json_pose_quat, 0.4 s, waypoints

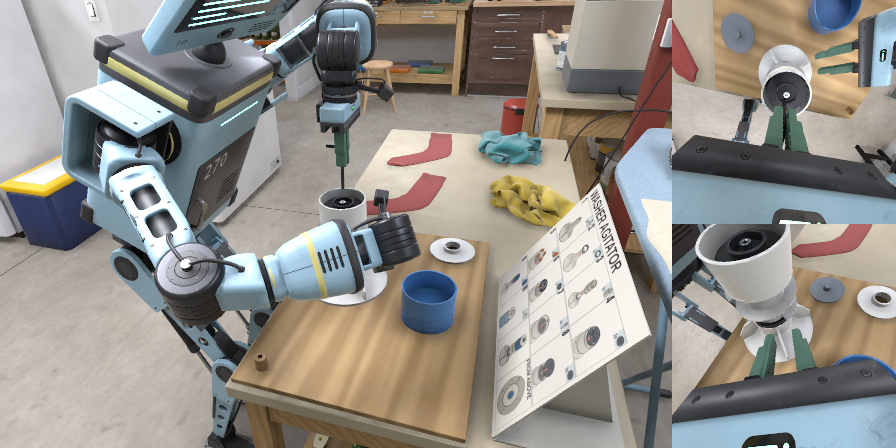R 489 -139 911, -40 68 -61, 84 55 6, 24. L 420 -62 1072, -1 -1 -100, 1 -100 1, 6. Camera 698 -890 1443, -29 81 -51, 95 31 -5
{"right": {"position": [0.489, -0.139, 0.911], "rotation": [0.373, -0.416, -0.796, -0.233], "gripper": 0.024}, "left": {"position": [0.420, -0.062, 1.072], "rotation": [0.004, 1.000, 0.003, -0.004], "gripper": 0.006}}

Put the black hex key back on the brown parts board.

{"right": {"position": [0.475, -0.128, 1.015], "rotation": [0.448, -0.485, -0.635, -0.400]}, "left": {"position": [0.419, -0.062, 1.072], "rotation": [0.004, 1.000, 0.004, -0.004], "gripper": 0.000}}
